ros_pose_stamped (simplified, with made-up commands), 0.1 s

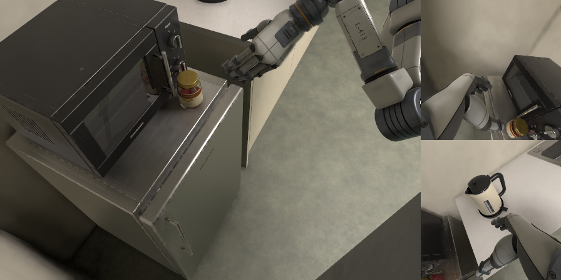R 499 -85 1156, 28 73 -63, 68 -61 -41, 96, tips 15 -12 123, 21 106 124, 4 106 125, -13 107 122, -28 104 102. L 362 425 1166, 76 -5 -65, 3 -99 11, 78, tips 15 0 124, 21 -92 126, 4 -94 125, -13 -95 122, -28 -95 107. Camera 130 900 1608, 32 -46 -83, -87 -48 -7
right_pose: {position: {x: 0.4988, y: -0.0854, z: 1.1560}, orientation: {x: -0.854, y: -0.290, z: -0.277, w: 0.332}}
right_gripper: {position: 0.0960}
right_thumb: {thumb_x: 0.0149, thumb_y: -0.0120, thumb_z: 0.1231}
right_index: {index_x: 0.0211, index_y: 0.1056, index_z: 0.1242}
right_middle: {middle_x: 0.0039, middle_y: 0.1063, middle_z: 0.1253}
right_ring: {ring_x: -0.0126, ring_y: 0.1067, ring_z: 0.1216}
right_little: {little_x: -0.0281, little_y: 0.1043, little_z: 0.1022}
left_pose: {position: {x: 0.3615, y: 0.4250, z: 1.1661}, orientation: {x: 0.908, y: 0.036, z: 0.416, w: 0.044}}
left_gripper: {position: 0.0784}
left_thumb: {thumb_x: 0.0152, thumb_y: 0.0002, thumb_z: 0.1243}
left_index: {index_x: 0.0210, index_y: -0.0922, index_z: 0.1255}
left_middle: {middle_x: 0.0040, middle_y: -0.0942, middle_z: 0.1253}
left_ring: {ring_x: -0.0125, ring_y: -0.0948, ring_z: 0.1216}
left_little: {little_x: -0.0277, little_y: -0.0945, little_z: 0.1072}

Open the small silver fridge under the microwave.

left_pose: {position: {x: 0.3578, y: 0.4626, z: 1.1370}, orientation: {x: 0.908, y: 0.058, z: 0.413, w: 0.029}}
left_gripper: {position: 0.0563}
left_thumb: {thumb_x: 0.0152, thumb_y: -0.0128, thumb_z: 0.1243}
left_index: {index_x: 0.0210, index_y: -0.0812, index_z: 0.1255}
left_middle: {middle_x: 0.0041, middle_y: -0.0822, middle_z: 0.1253}
left_ring: {ring_x: -0.0125, ring_y: -0.0828, ring_z: 0.1216}
left_little: {little_x: -0.0277, little_y: -0.0815, little_z: 0.1092}
